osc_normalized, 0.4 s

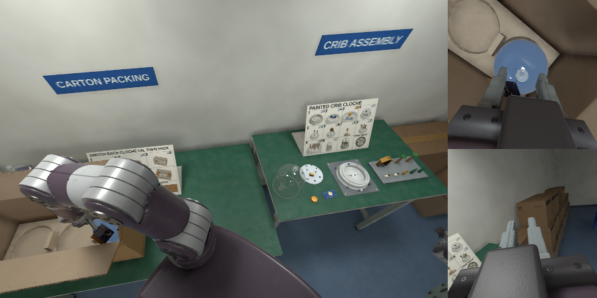R 640 -466 506, 93 -33 17, -33 -94 1, 20. L -57 616 253, 9 29 -95, 95 -32 -1, 50. Base. Head 35 52. Camera 2 45 1050, 50 35 -79, 57 -82 0

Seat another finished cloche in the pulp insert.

[0.000, -0.002, -0.001, 0.000, 0.000, 0.000, 0.57, 0.026, -0.030, 0.590, 0.000, 0.000, 0.000, -0.06, 0.000, 0.000, 0.000, 0.000, 0.000]
